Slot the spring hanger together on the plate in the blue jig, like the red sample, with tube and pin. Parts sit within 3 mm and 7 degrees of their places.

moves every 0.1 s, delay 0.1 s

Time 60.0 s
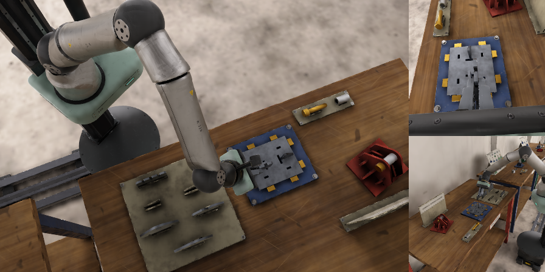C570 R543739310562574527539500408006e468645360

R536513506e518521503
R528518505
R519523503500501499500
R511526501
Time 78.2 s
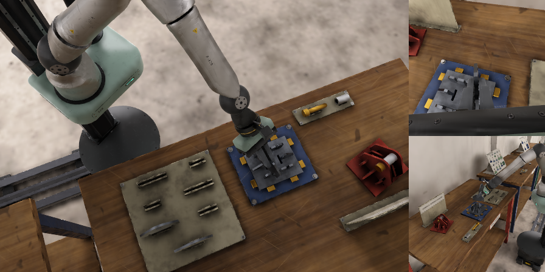C570 R549736313546571447425500434006e465638387

R512503509500514500500
R512507509500513500500
R512511510500511500500
R507510507500508500500
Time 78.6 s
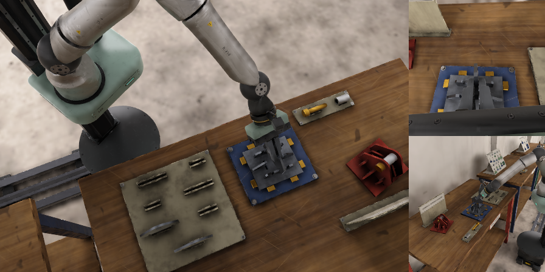C570 R554738317533571438412500453006e471644390

R502508503499506500500
R500504500
hold
hold
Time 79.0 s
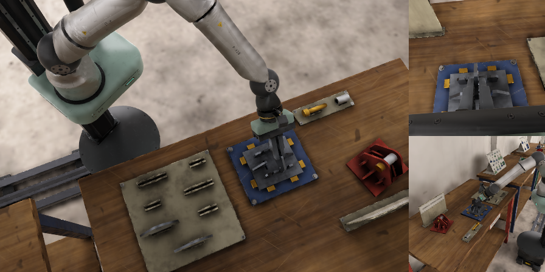C570 R556742319527571434408500462006e475648392

hold
hold
R499501500
R499502499501500500500
R500503499
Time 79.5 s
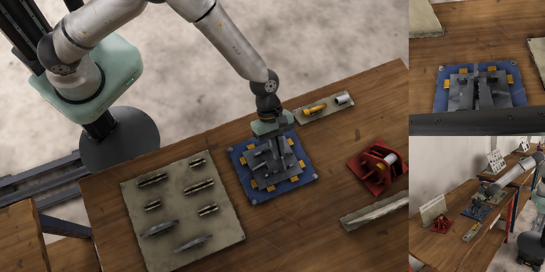C570 R556742319527571435408500461006e475648392

R500504500
R500505501
R500505501
R500505500
